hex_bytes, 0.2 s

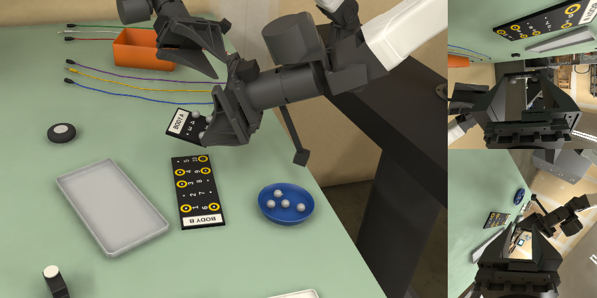R 4 426 820, 43 39 -81, 46 -87 -18, 40. L -5 457 658, -88 43 21, -21 4 -98, 69. Camera 563, 2 60 80, 100 -3 0

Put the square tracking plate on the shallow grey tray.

8008008007FD8087F97668209778EA64A92A6C7241
